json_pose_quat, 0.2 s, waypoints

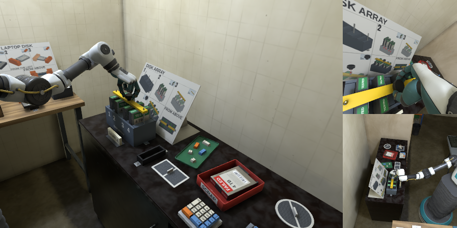R 646 -412 195, 1 0 -100, 32 -95 0, 28, tips 16 27 123, 24 69 125, 6 70 125, -9 40 59, -21 39 54. Base. Camera -210 -887 638, 84 26 -48, 32 -95 6
{"arm": {"position": [0.646, -0.412, 0.195], "rotation": [0.000, -0.987, -0.162, -0.003], "gripper": 0.028, "thumb": [0.016, 0.027, 0.123], "index": [0.024, 0.069, 0.125], "middle": [0.006, 0.070, 0.125], "ring": [-0.009, 0.040, 0.059], "little": [-0.021, 0.039, 0.054]}, "base": [0.000, 0.000, 0.000]}

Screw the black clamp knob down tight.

{"arm": {"position": [0.645, -0.412, 0.195], "rotation": [0.001, -0.999, -0.045, 0.001], "gripper": 0.014, "thumb": [0.016, 0.029, 0.123], "index": [0.024, 0.068, 0.124], "middle": [0.006, 0.069, 0.124], "little": [-0.021, 0.040, 0.054]}}
